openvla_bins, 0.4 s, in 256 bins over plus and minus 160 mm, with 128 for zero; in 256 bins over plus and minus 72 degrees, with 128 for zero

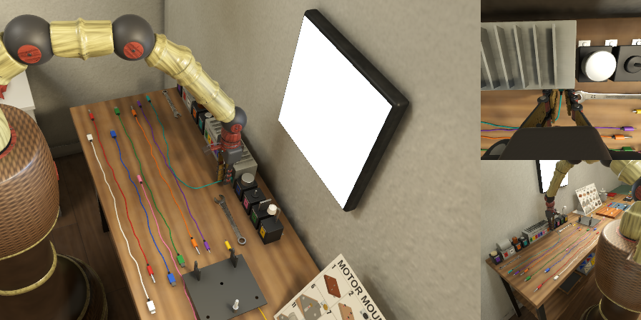R -54 61 1621, -12 67 74, 44 70 -56, 15. Base. Camera 1290, 12 -67 -73

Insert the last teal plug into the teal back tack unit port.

117 103 115 128 126 125 89 128 128 128
